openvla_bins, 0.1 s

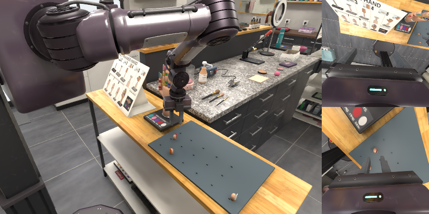R 67 65 850, -1 86 50, 98 -8 16, 29. L -245 -362 928, -1 86 50, 71 36 -61, 110. Base. Camera 1437, 1 -86 -51

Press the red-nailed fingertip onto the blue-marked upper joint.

128 134 131 128 128 128 67 128 128 128 128 128 128 255 128 128 128
